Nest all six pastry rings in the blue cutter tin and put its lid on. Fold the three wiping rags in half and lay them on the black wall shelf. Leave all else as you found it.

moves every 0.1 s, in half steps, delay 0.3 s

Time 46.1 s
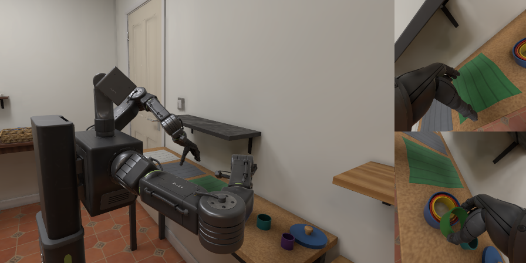C512 R542606451499600500532500595059t512505605i517577606m503577605r490573602l477574591e519569357 L496586499500600500424500435081t513510603i518411604m503410605r489410602l476412586e429520538

R485502525500506500500t501507500e517520527
R487502519
R489502517
R489502515
R491502514
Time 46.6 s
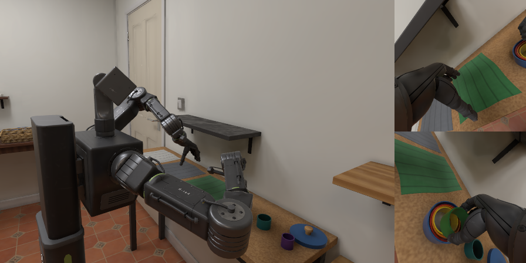C512 R539606458500600500540500592059t512505604i518577606m504577605r490573602l477574591e523575363 L496586499500600500424500435081t513510603i518411604m503410605r489410602l476412586e429520538

R491502510
hold
hold
hold
R498506502
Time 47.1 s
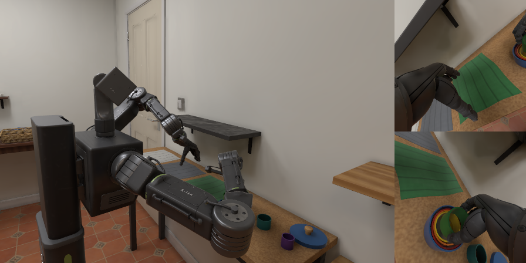C512 R538607461500600500540500592059t512505605i518577606m504577605r490573602l477574591e524577366 L496586499500600500424500435081t513510603i518411604m503410605r489410602l476412586e429520538

R498514502
R498522502
R496526500
R496526500
R496526500
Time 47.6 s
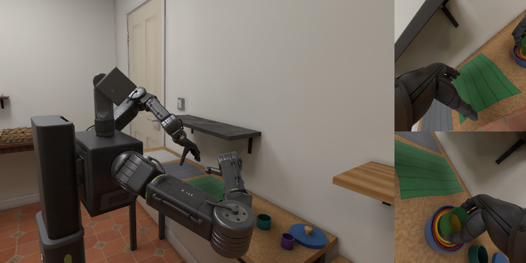C512 R538609461500600500540500592059t512505605i518577606m504577605r490573602l477574591e524578366 L496586499500600500424500435081t513510603i518411604m503410605r489410602l476412586e429520538

R498522500
R498516500
R498508500
hold
hold
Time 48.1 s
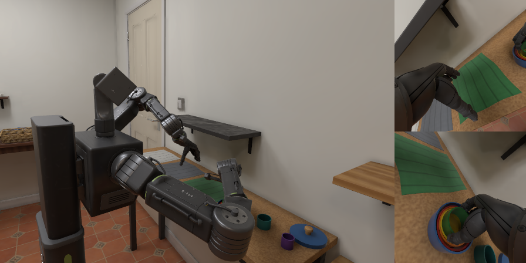C512 R537615461500600500540500592059t512505605i518577606m504577605r490573602l477574591e523579365 L496586499500600500424500435081t513510603i518411604m503410605r489410602l476412586e429520538

hold
Rt500504500i500499500m500497500
Rt500501500i500499500m500499500
Rt500499500i500501500m500501500r500501500l500501500
Rt500498500i500502500m500502500r500502500l500502500
Rt500498500i500503500m500503500r500503500l500502500
Rt500497500i500504500m500503500r500504500l500502499
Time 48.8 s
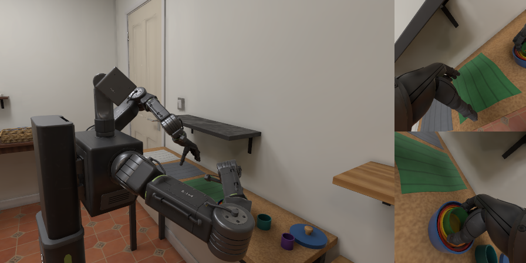C512 R537615461500600500540500592060t512504604i518577606m504577605r490573602l477574591e523579365 L496586499500600500424500435081t513510603i518411604m503410605r489410602l476412586e429520538

Rt500495500r500507500l500505498
Ri500501500l500506497
Ri500499500l501504499
hold
Rl500501500
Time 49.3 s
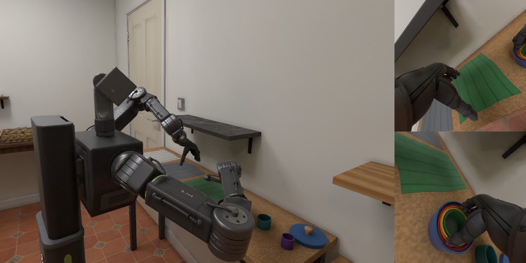C512 R537615461500600500540500592070t512499604i518582606m504581605r490580602l476580590e523579365 L496586499500600500424500435081t513510603i518411604m503410605r489410602l476412586e429520538

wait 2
R498490500t500502500m500499500r500498500l500498501
R498480500t500507501i500498500m500498500
R502468498t500502500i500499500
R510466495t500503500
R531472484t500498499i500499499
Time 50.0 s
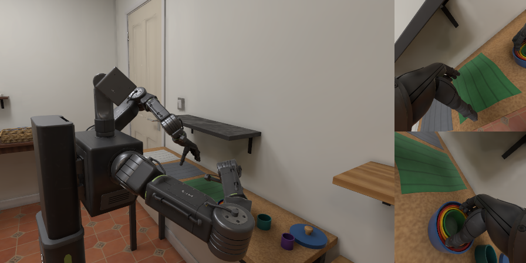C512 R538614461500600500540500592068t512500605i518580606m504580605r490580602l477581590e523579365 L496586499500600500424500435081t513510603i518411604m503410605r489410602l476412586e429520538

R551482473i500499500
R568490463t500498500
R578496458
R580498458
R576500460
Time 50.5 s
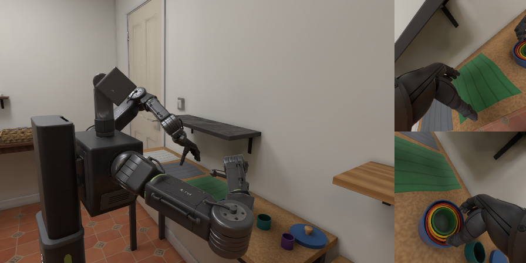C512 R545609457500600500540500592066t512500604i518579605m504579605r490579602l477580590e522575363 L496586499500600500424500435081t513510603i518411604m503410605r489410602l476412586e429520538

R568500463
R562504467
R551514473
R539522478
R527528485
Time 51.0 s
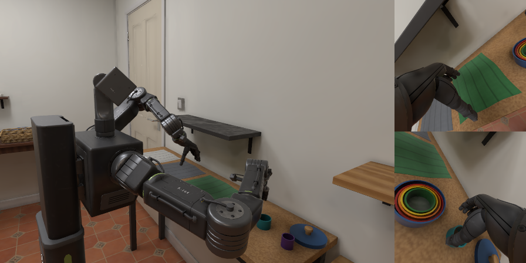C512 R562610449499600500540500592066t512500605i518578606m504579605r490579602l477580590e521573360 L496586499500600500424500435081t513510603i518411604m503410605r489410602l476412586e429520538

R514530491
R506528496
R500526498
R498522500
R498518500
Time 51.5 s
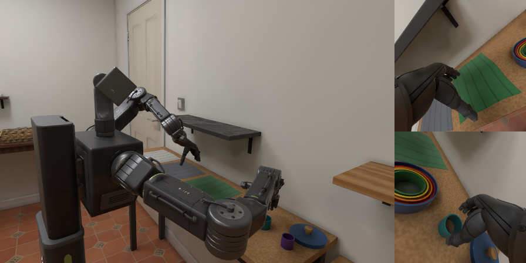C512 R568615445500600500540500592066t512500605i518578606m504579605r490579602l477580590e521574360 L496586499500600500424500435081t513510603i518411604m503410605r489410602l476412586e429520538

R498516500
R498514500
R498510500
hold
hold
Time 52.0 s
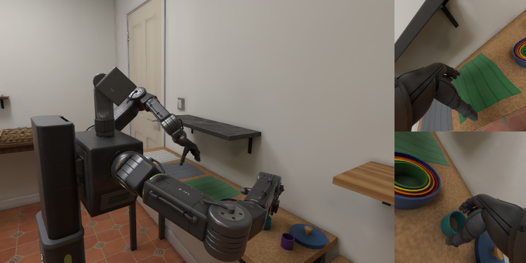C512 R568620445500600500540500592066t512500605i518578606m504579605r490579602l477580590e521575360 L496586499500600500424500435081t513510603i518411604m503410605r489410602l476412586e429520538

hold
R496498500t500502500i500499500m500497500r500497500l500498501
Rt500508500i500493500m500491500r500492500l500492502
Rt500512500i500489500m500488500r500489500l500489502
Ri500490500m500495500r500495500l500493501
Rt500504500i500497500m500495500r500495500l500496500
Rt501500500m500499500r500495500l500497500
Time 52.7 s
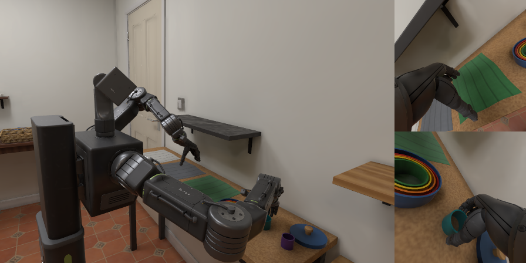C512 R568621445500600500540500592062t512502605i518577606m504576605r490576602l477577591e521575360 L496586499500600500424500435081t513510603i518411604m503410605r489410602l476412586e429520538

Rt501505500i500498500m500498500
Rt501507500i500497500l500498500
Rt500508500i500496500m500498500r500498500l500498500
Rm500497499r500498500
hold
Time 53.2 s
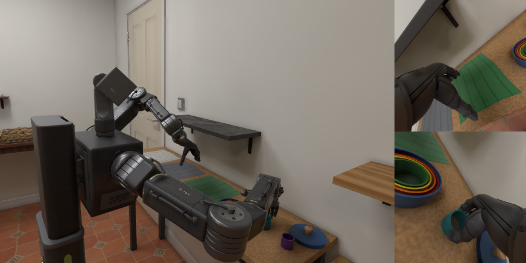C512 R568621445500600500540500592049t513508605i518570606m504569605r490566602l477567592e520575360 L496586499500600500424500435081t513510603i518411604m503410605r489410602l476412586e429520538

Ri500495499m500496499l500499500
hold
hold
R498490500
R498482500
R498468500
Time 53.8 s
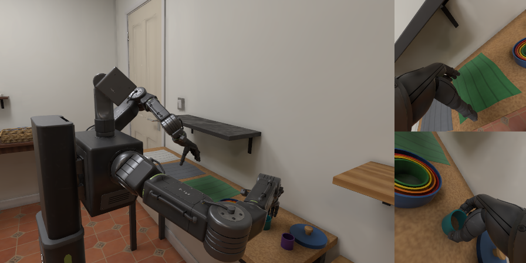C512 R568621445500600500540500592047t513509605i518569605m503569605r490563602l477565592e520575360 L496586499500600500424500435081t513510603i518411604m503410605r489410602l476412586e429520538

R496456500
R494442502
R488434505
R469440514t499508499m500497500
R453454524
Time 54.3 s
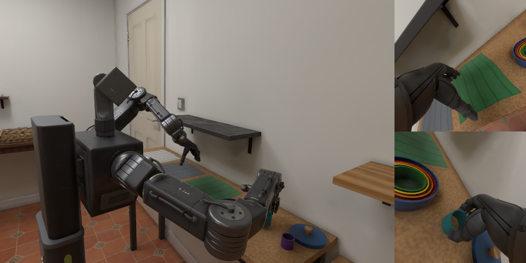C512 R568615445500600500540500592047t513509605i518569605m503569605r490563602l477565592e521574360 L496586499500600500424500435081t513510603i518411604m503410605r489410602l476412586e429520538

R436472533
R428486536
R428496536
R432500533
R438502531
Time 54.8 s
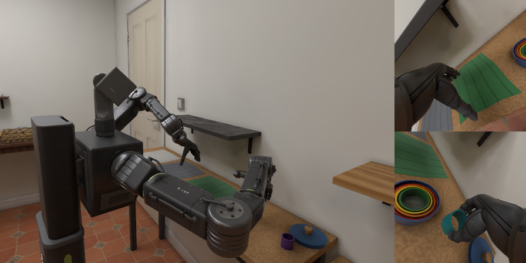C512 R560605450500600500540500591047t512509605i518569605m503569605r490563602l477565592e521573361 L496586499500600500424500435081t513510603i518411604m503410605r489410602l476412586e429520538

R443502527
R451502525
R457502522
R463502518
R469502514t501507499
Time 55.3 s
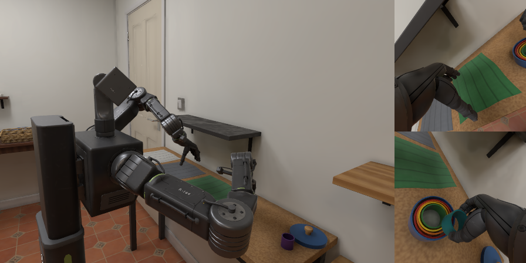C512 R547606456500600500540500591047t512509605i518569605m503569605r490563602l477565592e522575363 L496586499500600500424500435081t513510603i518411604m503410605r489410602l476412586e429520538

R475502511
R480502509e504500504
R482502507
R484502507
R488500505
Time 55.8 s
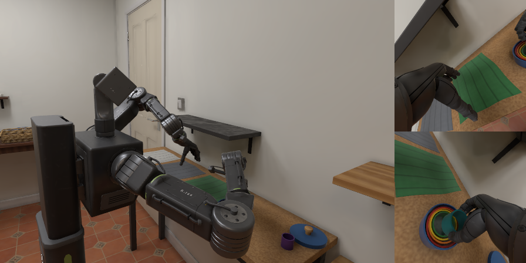C512 R540607460500600500540500592047t512509604i518569605m503569605r490563602l477565592e524577365 L496586499500600500424500435081t513510603i518411604m503410605r489410602l476412586e429520538

R492500504
hold
hold
hold
R498506500
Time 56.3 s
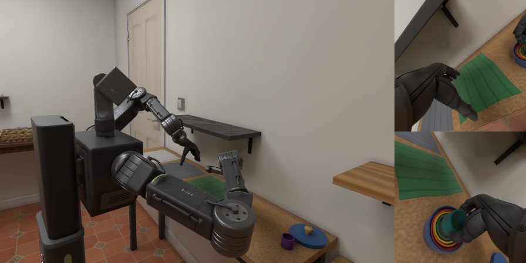C512 R538607461500600500540500592047t512509604i518569605m503569605r490563602l477565592e524577366 L496586499500600500424500435081t513510603i518411604m503410605r489410602l476412586e429520538

R498514500
R498522500
R496526502
R496528500
R498526500
R498522500
